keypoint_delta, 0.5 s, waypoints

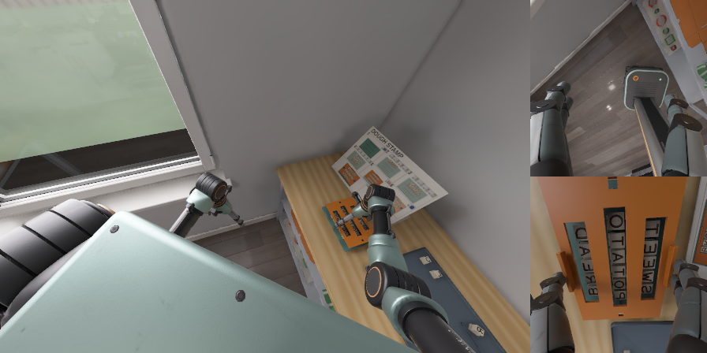R 402 779 309, 0 100 0, 96 0 29, 126, tips 0 -81 142, 12 80 143, -12 80 143. L -162 690 288, 0 100 0, 92 0 -39, 126, tips 0 75 145, 12 -74 147, -12 -74 147. Base. Camera 844, 0 81 58, 100 0 0

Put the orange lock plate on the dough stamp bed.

R498515500505501497504497500t500515506i500488505m500489504 L500500501500500499500500499 B500500500
